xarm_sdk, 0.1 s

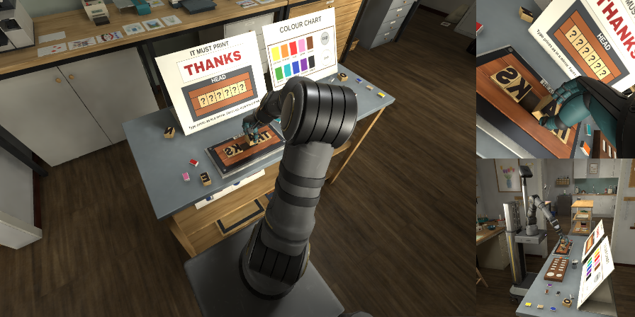R 455 -198 65, -12 0 -99, 99 0 -12, 38, tips 14 11 105, 18 63 105, 3 62 105. Base. Camera 3 121 665, 51 -30 -80, -50 -86 0
arm.set_servo_cartesian([454.5, -197.7, 65.3, -173.0, 0.0, 90.2])
arm.set_gripper_position(405)
arm.move_thumb(13.6, 11.4, 104.6)
arm.move_index(17.6, 62.6, 105.3)
arm.move_middle(3.2, 62.2, 105.2)
base.move(0.0, 0.0, 0.0)

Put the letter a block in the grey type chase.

arm.set_servo_cartesian([457.3, -197.1, 65.2, -172.5, 3.8, 92.8])
arm.set_gripper_position(249)
arm.move_thumb(13.9, 17.7, 104.2)
arm.move_index(17.5, 58.8, 104.7)
arm.move_middle(3.3, 60.0, 105.1)
base.move(0.1, -0.2, 0.0)
